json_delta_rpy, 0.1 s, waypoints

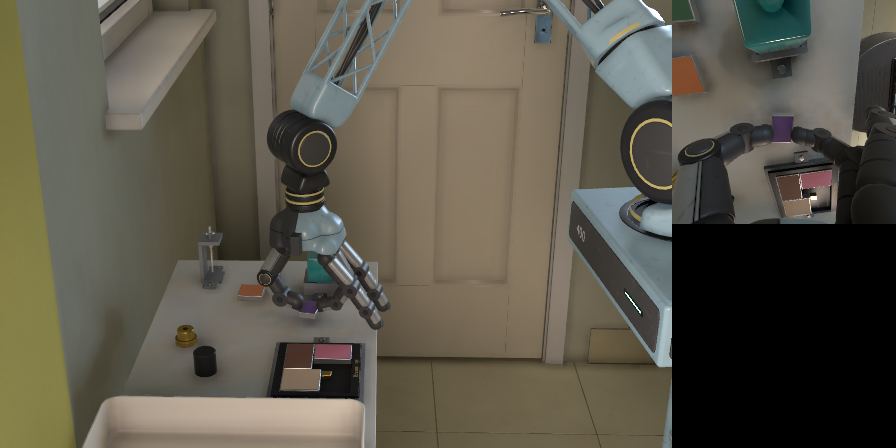R 541 -232 24, -3 1 -100, -94 33 3, 20, tips 0 -24 158, 30 109 169, 0 18 160, -30 111 168. Camera 617 1187 796, -8 -91 -40, -100 9 -1

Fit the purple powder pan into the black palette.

{"arm": {"position": {"x": -6.4, "y": 32.2, "z": 8.9}, "rotation": {"roll": 0.0, "pitch": 0.1, "yaw": 0.0}, "grip": 0.03, "thumb": {"thumb_x": 0.0, "thumb_y": 1.6, "thumb_z": -1.2}, "index": {"index_x": 0.0, "index_y": -1.6, "index_z": 0.9}, "middle": {"middle_x": 0.0, "middle_y": -3.5, "middle_z": -1.3}, "ring": {"ring_x": 0.0, "ring_y": -4.2, "ring_z": 2.4}}}
